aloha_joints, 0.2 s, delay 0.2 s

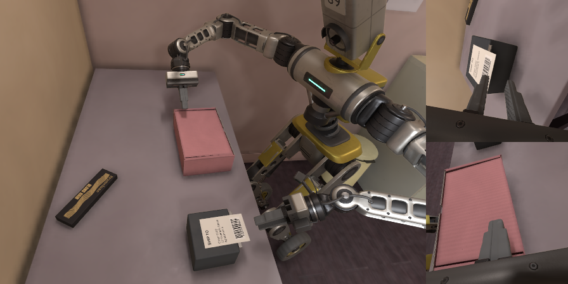R joints 90 71 -94 99 -49 58 -62, 463 -225 125, 16 73 -67, 97 -22 -1, 0. L joints 100 85 -123 133 14 -29 -15, 450 252 86, 81 -32 -50, -48 12 -87, 26. Torso joints 310. Base. Camera 775 459 676, -40 -60 -69, -88 46 12
[1.748, 1.484, -2.154, 2.328, 0.252, -0.511, -0.259, 0.24, 1.577, 1.231, -1.641, 1.731, -0.857, 1.013, -1.075, 0.00, 0.310, 0.000, 0.000, 0.000]

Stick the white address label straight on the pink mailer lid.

[1.741, 1.428, -2.140, 2.289, 0.251, -0.516, -0.229, 0.24, 1.576, 1.230, -1.642, 1.729, -0.856, 1.013, -1.076, 0.00, 0.310, 0.000, 0.000, 0.000]
